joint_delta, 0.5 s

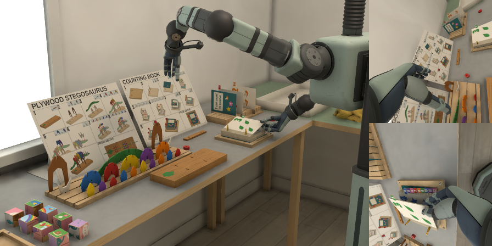R joints 64 48 72 111 1 33 66, 498 -70 69, 70 71 -6, 7 -15 -99, 0, tips 12 32 105, 20 44 105, 5 46 105, -8 36 47. L joints 148 61 36 92 50 -22 -79, 530 372 325, 0 1 -100, -91 41 1, 81, tips 13 10 103, 18 -89 104, 3 -89 105, -11 -90 102. Torso joints 748. Base. Camera -914 1408 694, 76 -57 -30, -60 -80 0

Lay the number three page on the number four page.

R594420564477902498800507t500497500i501504500m499505500r500500500 L500501500502500501500500 T501 B500500500
